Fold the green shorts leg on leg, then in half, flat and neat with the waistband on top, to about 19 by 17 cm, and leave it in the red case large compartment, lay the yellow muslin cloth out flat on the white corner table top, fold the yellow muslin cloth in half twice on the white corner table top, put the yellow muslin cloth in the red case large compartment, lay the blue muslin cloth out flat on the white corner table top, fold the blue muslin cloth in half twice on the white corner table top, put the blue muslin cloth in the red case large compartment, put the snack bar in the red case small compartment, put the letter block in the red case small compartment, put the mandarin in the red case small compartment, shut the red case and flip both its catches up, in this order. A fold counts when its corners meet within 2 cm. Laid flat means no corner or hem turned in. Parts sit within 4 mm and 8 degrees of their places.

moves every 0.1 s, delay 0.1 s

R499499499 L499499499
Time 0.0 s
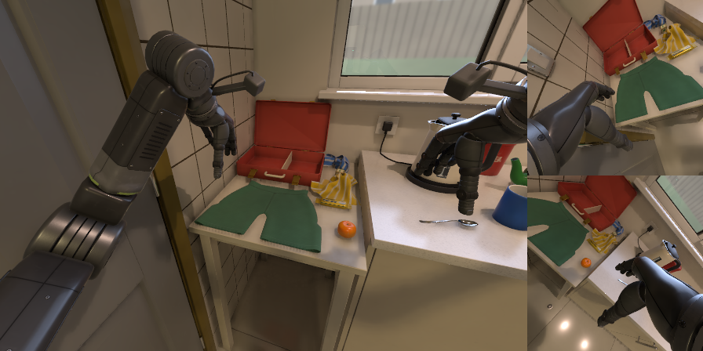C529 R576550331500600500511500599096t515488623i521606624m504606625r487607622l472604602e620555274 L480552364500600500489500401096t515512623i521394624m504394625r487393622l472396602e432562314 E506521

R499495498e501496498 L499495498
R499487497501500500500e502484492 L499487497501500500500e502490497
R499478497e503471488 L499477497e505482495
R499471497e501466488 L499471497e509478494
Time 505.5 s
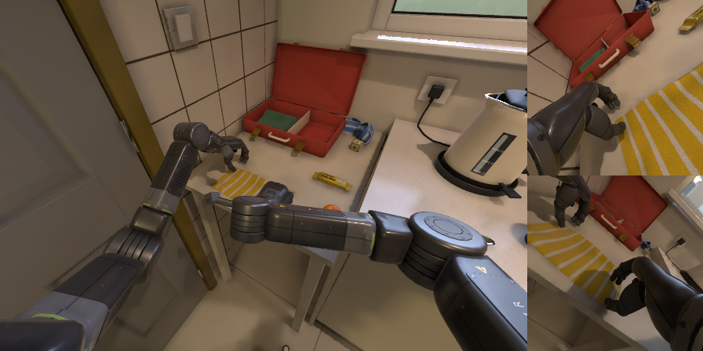C543 R504620345509596526539472588035t515521624i524572625m506572625r490540567l479539560e567582292 L476620394511599511441515421034t515478624i524428625m506428625r491460566l478461560e431606303 E513538

R504499502 Lt500501500
R504500502
R504499502
R504499502
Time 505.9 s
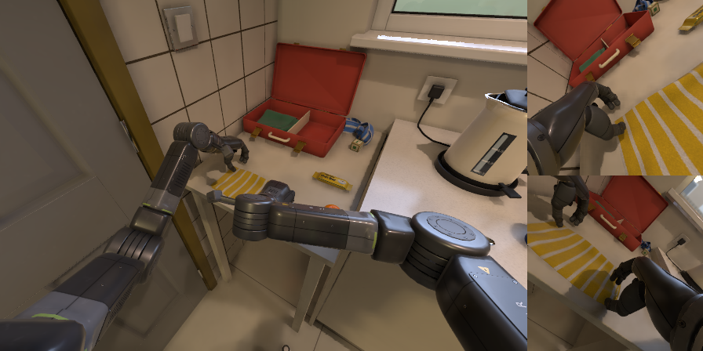C543 R505620346508596526539472588036t515521624i524572625m506572625r490540567l479539560e568582292 L476620394511599511441515421035t515478624i524428625m506428625r491460566l478461560e431606303 E513538

R504499502
R504499502
R504499502t500500501
R504500502
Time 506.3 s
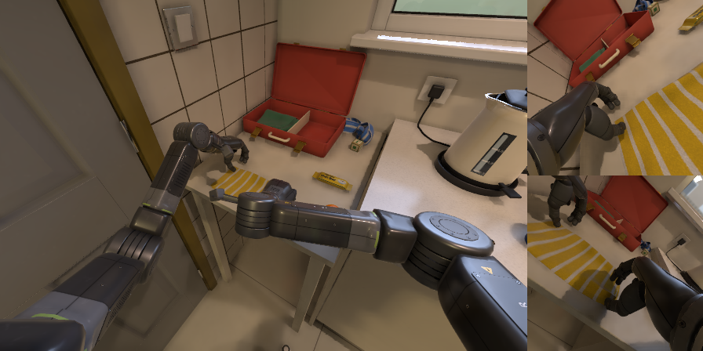C543 R506620347509596526539472588036t515521624i524572625m506572625r490540567l479539560e569582292 L476620394511599511441515421035t515478624i524428625m506428625r491460566l478461560e431606303 E513538

R504500502
R504500502t499501500
R503499502
R503499501
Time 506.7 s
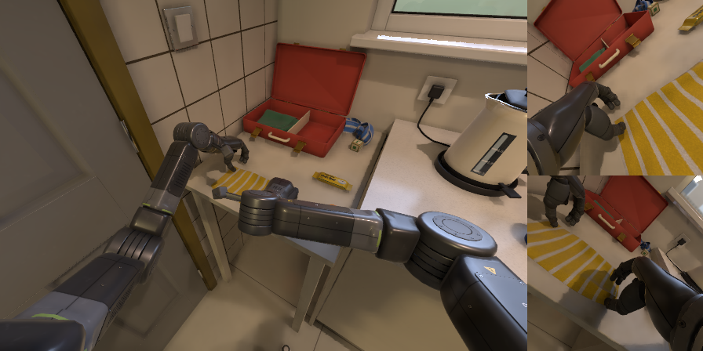C543 R507620348509596526539472588035t515522625i524572625m506572625r490540567l479539560e570581292 L476620394511599511441515421035t515478624i524428625m506428625r491460566l478461560e431606303 E513538

R502500501t500500499 Lt500501501
R502500500
hold
hold
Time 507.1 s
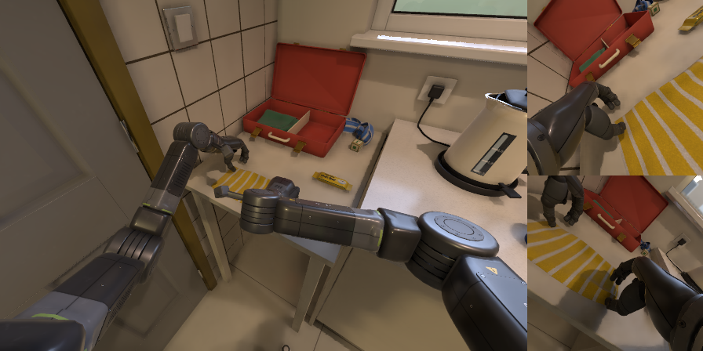C543 R508620349509596526539472588035t515522624i524572625m506572625r490540567l479539560e570581291 L476620394511599511441515421034t515478625i524428625m506428625r491460566l478461560e431606303 E513538

hold
Lt500501500
R502500500
R503500501500502500500 Lt500502499
R503500501
R502500501499502500500t500499501
R502500501498502500500
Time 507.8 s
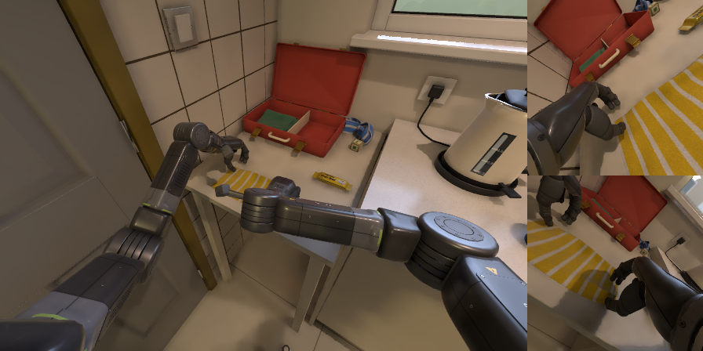C542 R507614348509596526541473587035t515522624i524572625m506572625r490540567l479539560e568576290 L474615393511599511440515421035t515478624i524428625m506428625r491460566l478461560e429600302 E513538

R503500501497502501500
R502500501496502502500
R502501500495501502500
R502501500495501502500
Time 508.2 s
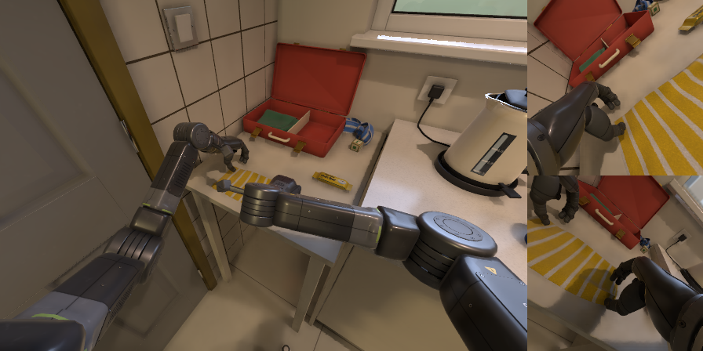C543 R509620350508597521544478587036t515521625i524572625m506572625r490540567l479539560e569582292 L476620394511599511441515421035t515479624i524428625m506428625r491460566l478461560e431606303 E513538

R502500500495501502500t499500500 Lt501500501
R502500500495501502500
R501501500495500502500
R501501500495500503500
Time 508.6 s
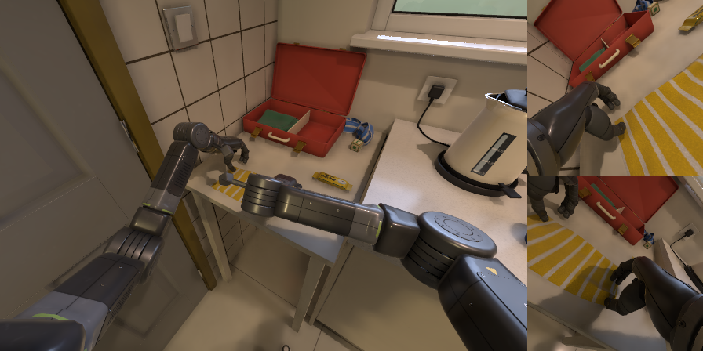C543 R509620350505599513545486588035t515522625i524572625m506572625r490540567l479539560e569582292 L476620394511599511441515421035t515478625i524428625m506428625r491460566l478461560e431606303 E513538

R501501500495501503500t499499499
R501501500496501502500
R501500500497501501500t500499500
R501500500497500501500
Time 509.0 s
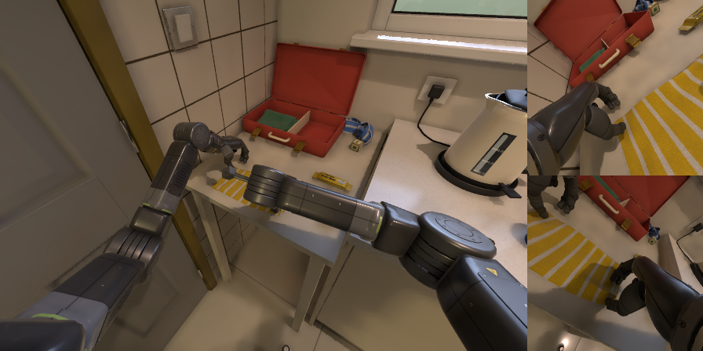C543 R509621350502600507546493588035t514522624i524572625m506572625r490540567l479539560e569582292 L476620394511599511441515421035t515478625i524428625m506428625r491460566l478461560e431606303 E513538

R501500499498500501500
hold
Rt500498500
hold
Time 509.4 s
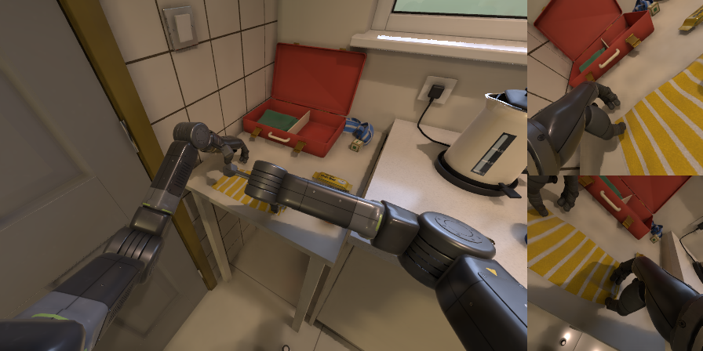C543 R509621350501600504547496588035t515522624i524572625m506572625r490540567l479539560e569582292 L476620394511599511441515421035t515478625i524428625m506428625r491460566l478461560e431606303 E513538

hold
Rt500495500i500502500m500502500
R501500500
R502500501t501493501i500503500m500503500 Lt500501500
R502500502t501493501i500503500m500503500
R502500502t501493501i500503500m500503500
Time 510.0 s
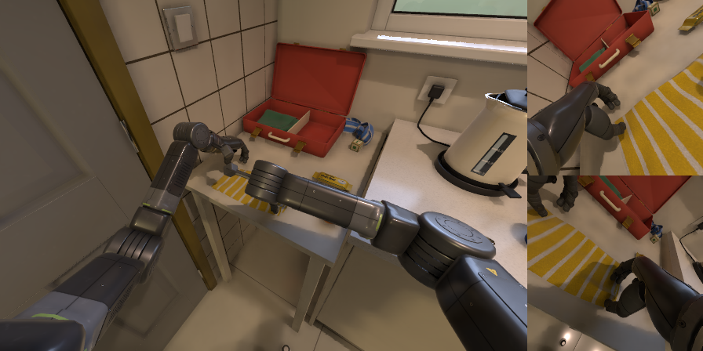C543 R510621351501600504547496588044t515517624i524576625m506576625r490540567l479539560e569582292 L476620394511599511441515421035t515478625i524428625m506428625r491460566l478461560e431606303 E513538

R502501502t501492500i500504500m500504500
R502501502
R502500502500500500500t501491500i500504500m500504500 Lt500500499
R501500501m500503500
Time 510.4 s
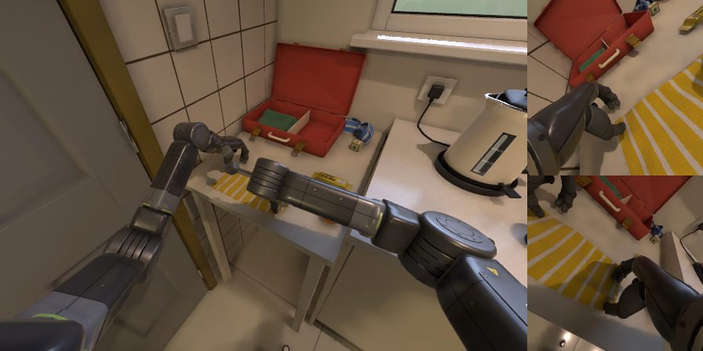C542 R509616351501600504547496588053t515511624i524580625m506580625r490540567l479539560e567576291 L474615393511599511440515421035t515478624i524428625m506428625r491460566l478461560e429600302 E513538

R501500501t501491500i500505500m500505500
R502500501
R502500502t500493499i500505500m500505500
R502500502t500494499i500505500m500505500 Lt500500501
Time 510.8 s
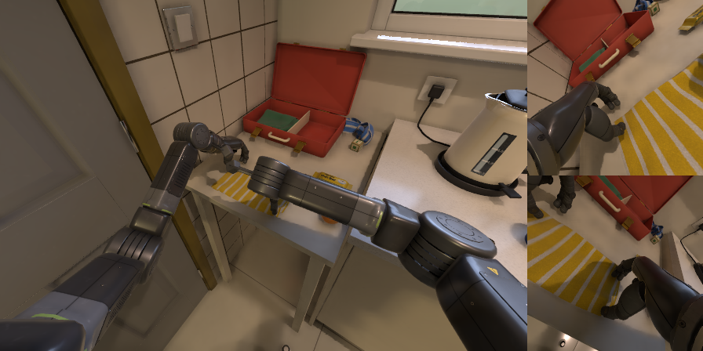C543 R511621353501600504547496588067t516503624i524585625m506585625r490540567l479539560e569581292 L476620394511599511441515421035t515478624i524428625m506428625r491460566l478461560e431606303 E513538

R502500501t500494499i500504500m500504500
R502500501t500495500i500504500m500505500
R502500502t500496500i500504500
R502500502500500500500t500496500i500505500m500504500
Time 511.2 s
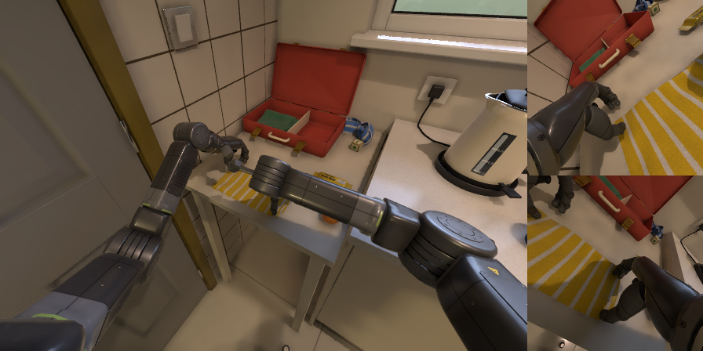C543 R512621354501600504547496588078t516497624i524591626m507591625r490540567l479539560e569581292 L476620394511599511441515421035t515478624i524428625m506428625r491460566l478461560e431606303 E513538

R502500502m500503500
R502500502t500496500i500504500m500504500
R502500502i500505500m500504500
R503500502i500506499m500505500
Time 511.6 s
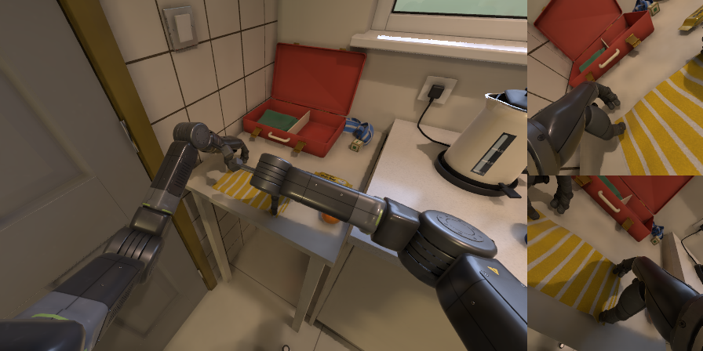C543 R512622355501600503546497588086t515494624i524594626m507594625r490540567l479539560e569581292 L476620394511599511441515421035t515478624i524428625m506428625r491460566l478461560e431606303 E513538

R503500502t500496500i500508499m500507500
R503500502i500508499m499507500
R503501502t500495499i500509499m499508500 Lt501500500
R503501502t500495498i500507498m499509499
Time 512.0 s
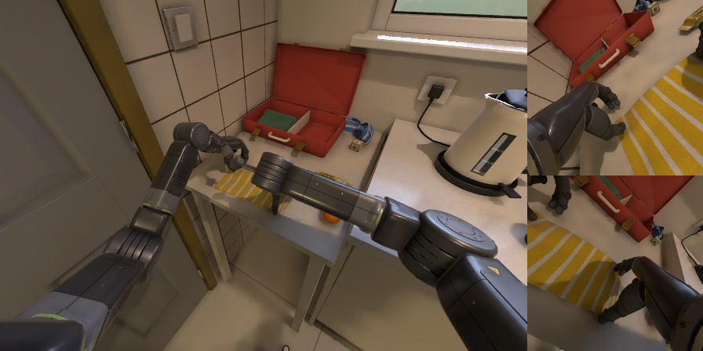C542 R511616355501600503547497588095t515491624i524604625m506599626r490540567l479539560e567575291 L474615393511599511440515421035t515478624i524428625m506428625r491460566l478461560e429600302 E513538

R503500502t500494498m500511499
R502500502500500501500i500499500
Ri500498501m501499500
R501499499500500500500t500500499i500498501m500495500
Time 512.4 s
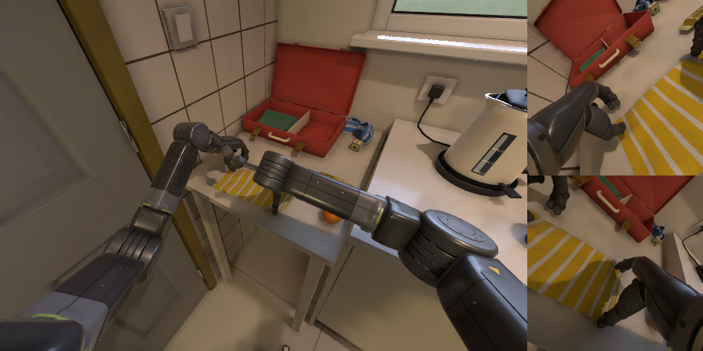C543 R513622357500600503547497588096t515485622i524606624m506608625r490540567l479539560e569581292 L476620394511599511441515421035t515478624i524428625m506428625r491460566l478461560e431606303 E513538

Rt500502500
Rt500504501i500496501
Rt500510504i500492502m500495501r500500498l500500498
Rr500500497l500500497
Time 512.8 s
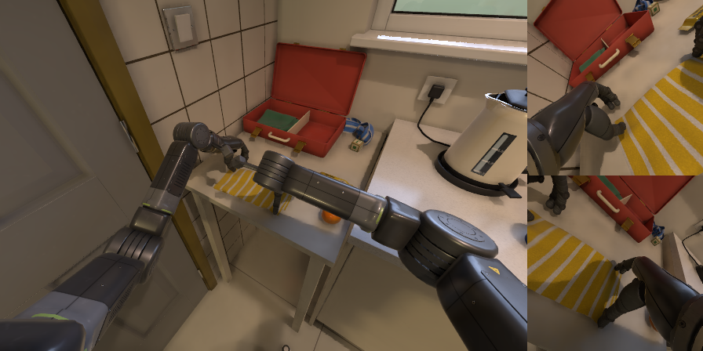C543 R513622357501600503547497588096t515489623i523601626m506604625r490540566l479539560e569581292 L476620394511599511441515421035t515478624i524428625m506428625r491460566l478461560e431606303 E513538

Rt500506502i500496500r500500497
Rt500503501r500500497l500500498 Lt500501500
Rt500501501m500501500r500501498l500501498
Rm501500500r500501499l500501499 L501498499
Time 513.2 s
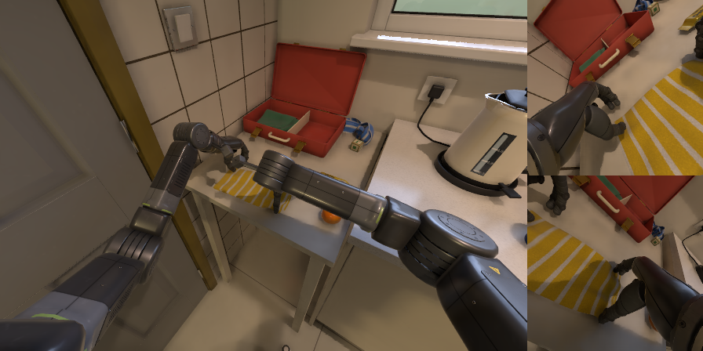C543 R513622357501600503547497588092t515492624i523597626m506601626r490540562l479540556e569581292 L476620394511599511441515421035t515478624i524428625m506428625r491460566l478461560e431606303 E513538

R501497499r500501501l500500501 L501496499
R501493499r500500501 L500493499
R501487499r500500501 L500489499t500499500
R501484499t500503501i500499500m499499500r500500501l501500501 L500486499
R501483499t500508502i500496501m499496500r499500500l501500500 L501486499
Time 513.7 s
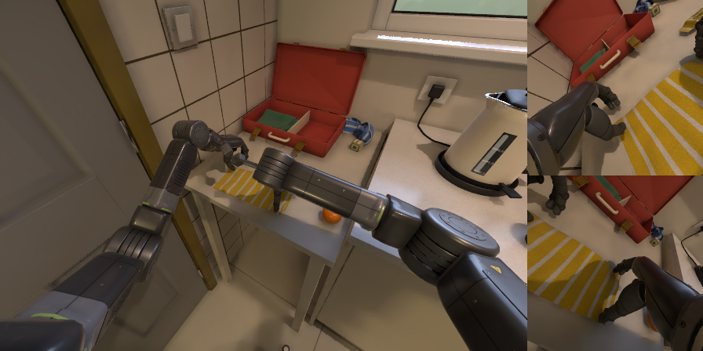C543 R513618357501600503547497588090t515493625i523597626m507601626r490541563l478539557e569579292 L476618394511599511441515421035t515478624i524428625m506428625r491460566l478461560e431605304 E513538

R502484499500499500500t500504500i500496500m500496500r500500503l500500502 L501487499
R504485498501498501500t500507499i500491500m500491500 L501487498
R507485497501498501500t500505498i500491499m500489499 L500488498
R510486496501498501500t500507499i500491500m500489500 L500489498
